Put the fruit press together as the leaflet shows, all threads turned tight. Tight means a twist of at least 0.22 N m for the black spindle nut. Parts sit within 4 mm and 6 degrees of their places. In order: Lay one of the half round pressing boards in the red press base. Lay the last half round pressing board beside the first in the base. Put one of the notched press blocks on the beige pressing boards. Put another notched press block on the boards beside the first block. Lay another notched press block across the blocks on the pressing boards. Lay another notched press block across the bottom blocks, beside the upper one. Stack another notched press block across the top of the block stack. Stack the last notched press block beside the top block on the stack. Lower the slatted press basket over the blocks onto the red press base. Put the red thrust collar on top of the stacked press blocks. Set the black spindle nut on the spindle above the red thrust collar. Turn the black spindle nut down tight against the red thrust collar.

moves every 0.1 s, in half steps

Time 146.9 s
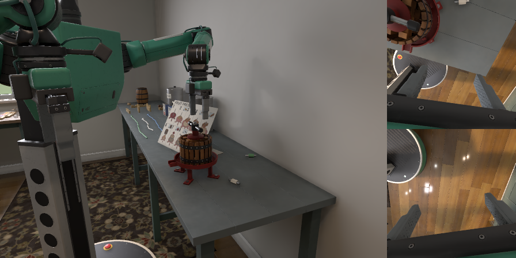C514 R444526351500600500563500423110e356482324 L507542476500600500548500412080e513467569

hold
hold
hold
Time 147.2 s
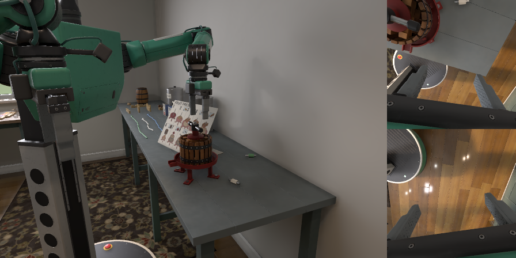C514 R444526351500600500563500423110e356482324 L507542476500600500548500412080e513467569

done
